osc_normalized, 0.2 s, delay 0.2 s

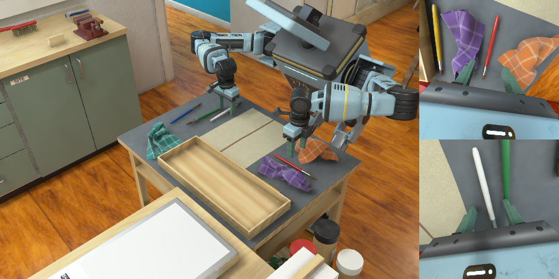R 426 -196 869, 0 -2 -100, 5 -100 2, 59. L 493 250 938, 0 0 -100, -100 -3 0, 59. Base. Camera 1425 945 1890, -48 -62 -62, -76 65 -6

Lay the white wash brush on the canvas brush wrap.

[-0.003, 0.004, 0.000, 0.000, 0.000, 0.000, 0.04, -0.001, 0.002, 0.001, 0.000, 0.000, 0.000, 0.04, 0.000, 0.000, 0.000]
